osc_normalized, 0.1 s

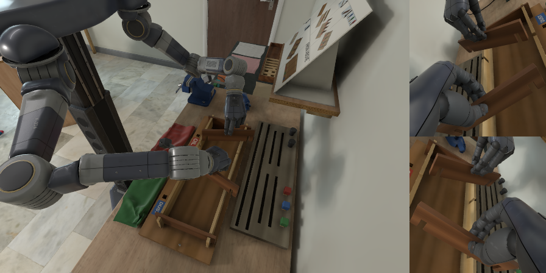R 543 -165 163, 3 8 -100, 31 95 9, 3, tips 15 37 124, 22 56 125, 6 56 125, -10 43 56, -22 42 51. L 542 27 163, 5 -13 -99, -32 94 -14, 3, tips 16 -38 124, 23 -57 125, 9 -56 125, -10 -43 56, -22 -42 51. Base. Camera 642 -518 720, -23 64 -74, 94 35 1

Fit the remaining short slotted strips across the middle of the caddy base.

[-0.034, -0.007, -0.005, 0.007, -0.002, 0.098, 1.00, 0.000, 0.000, 0.000, 0.000, 0.000, 0.000, 0.000, 0.000, 0.000, 0.000, 0.000, 0.000, 0.000, 0.000, 0.000, -0.034, -0.030, -0.004, 0.002, 0.000, -0.093, 1.00, 0.000, 0.000, 0.000, 0.000, 0.000, 0.000, 0.000, 0.000, 0.000, 0.000, 0.000, 0.000, 0.000, 0.000, 0.000, 0.000, 0.000, 0.000]
